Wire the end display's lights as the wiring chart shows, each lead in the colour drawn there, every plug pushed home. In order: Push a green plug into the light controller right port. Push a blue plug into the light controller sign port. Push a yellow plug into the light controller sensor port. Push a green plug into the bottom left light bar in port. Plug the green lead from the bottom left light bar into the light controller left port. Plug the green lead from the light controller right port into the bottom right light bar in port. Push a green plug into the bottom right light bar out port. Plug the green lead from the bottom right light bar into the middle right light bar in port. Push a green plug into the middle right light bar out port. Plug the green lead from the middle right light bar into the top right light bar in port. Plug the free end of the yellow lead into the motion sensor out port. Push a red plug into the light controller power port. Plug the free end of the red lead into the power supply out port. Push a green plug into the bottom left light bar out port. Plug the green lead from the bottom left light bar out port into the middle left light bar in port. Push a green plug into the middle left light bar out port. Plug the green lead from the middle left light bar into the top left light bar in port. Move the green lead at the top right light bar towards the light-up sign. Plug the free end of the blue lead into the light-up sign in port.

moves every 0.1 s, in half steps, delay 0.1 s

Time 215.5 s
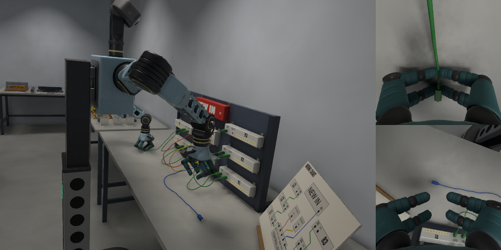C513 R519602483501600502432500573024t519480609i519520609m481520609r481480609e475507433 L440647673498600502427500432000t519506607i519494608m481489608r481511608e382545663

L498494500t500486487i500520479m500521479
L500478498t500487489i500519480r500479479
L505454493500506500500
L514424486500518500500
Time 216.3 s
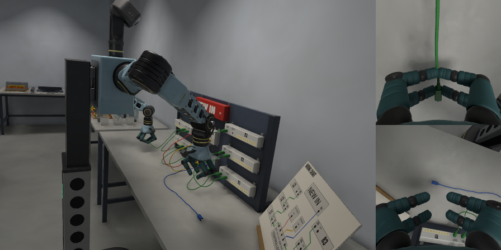C513 R519602484501600502432500573024t519480609i519520609m481520609r481480609e475507433 L447629667499600503412500452000t519505607i519495607m481489608r481511608e380537666

L562420446500566502500
L564426446500568500500
L562430450500568500500
L561432452500570500500
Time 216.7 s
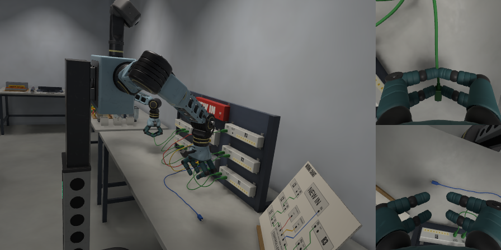C513 R519602484501600502432500573024t519480609i519520609m481520609r481480609e475507433 L457616659500600504401500489000t519505607i519495607m481489608r481511608e385539667

L559432454500570500500
L557432457500570500500
L557430457500570500500
L557430457500570500500
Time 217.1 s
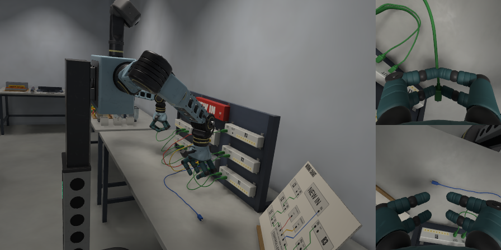C513 R519602483501600502432500573024t519480609i519520609m481520609r481480609e475507433 L468604651501600504404500529000t519505607i519495607m481489608r481511608e393543667

L559430456502568500500
L559430454502568500500
L563430452502568500500
L566428450500566500500
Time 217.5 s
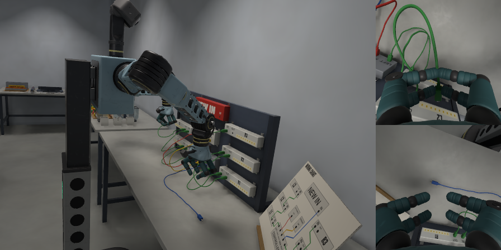C513 R519602483501600502432500573024t519480609i519520609m481520609r481480609e475507433 L478592644503600504424499565000t519505607i519495607m481489608r481511608e404546666

L573426453500562500500e593494489
L577422458500558498500e596472492
L571430475500548498500e582458496
L554446497500530498500e557454501
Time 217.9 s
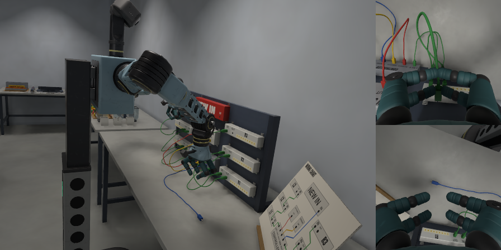C513 R519602483501600502432500573024t519480609i519520609m481520609r481480609e475506433 L491580636504600503450499587000t519505607i519495607m481489608r481511608e420543664

L533466510500516498500e531464504
L514482512
hold
hold
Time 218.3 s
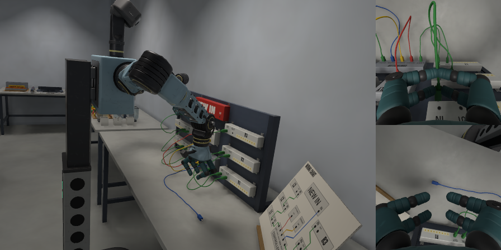C513 R519602483501600502432500573024t519480609i519520609m481520609r481480609e475506433 L495576638504600502456500590000t519505607i519495607m481489608r481511608e424538665

hold
L498500500
L500500500
L504500503500498500500
L511498507500496498500
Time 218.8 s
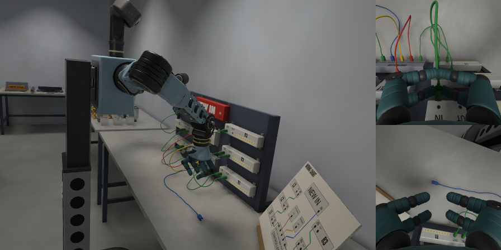C513 R519602483501600502432500573024t519480609i519520609m481520609r481480609e475507433 L496576638505600503456500590000t519505607i519495607m481489608r481511608e424538664

L513498508
L513498508
L513498508
L511498507
